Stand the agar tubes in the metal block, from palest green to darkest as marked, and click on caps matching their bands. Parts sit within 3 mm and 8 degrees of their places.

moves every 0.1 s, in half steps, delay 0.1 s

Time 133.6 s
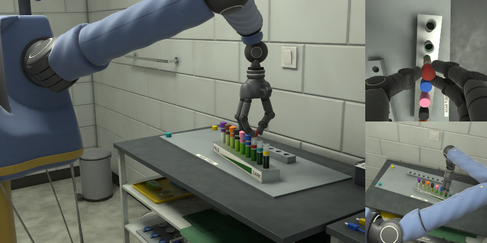C513 R561585615500600499406500466013t500482675i515518677m485518678e524474516

R496514500
R496508500
hold
hold
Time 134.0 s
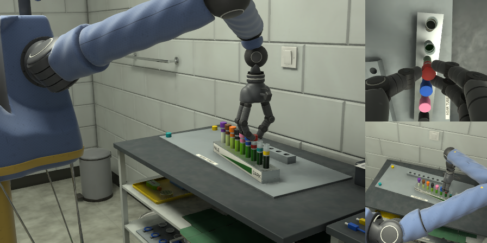C513 R560588615500600500406500466013t500482675i515518677m485518678e525476515

hold
R497510499
R497522499
R498524501
R496520502e505508504
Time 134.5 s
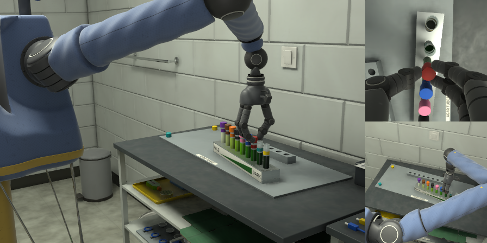C513 R561591615500600500406500466013t500482675i515518677m485518677e526477515

hold
hold
hold
hold
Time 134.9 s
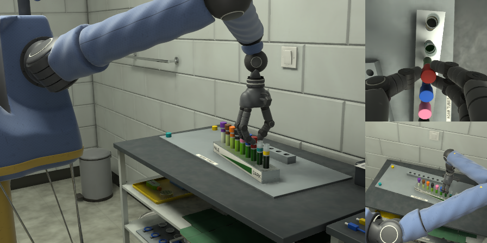C513 R560592615500600500406500466012t500483675i515516676m485519677e526477516

R497504499t500509497i500495499m500492498
R497500499t500501500i500499500m500499500
R497496499t500499500i500501500m500501500
R496494500t500498500i500503500m500503500
R496490500t500497500i500504500m500504500
R496486502t500491500i500510501m500508500
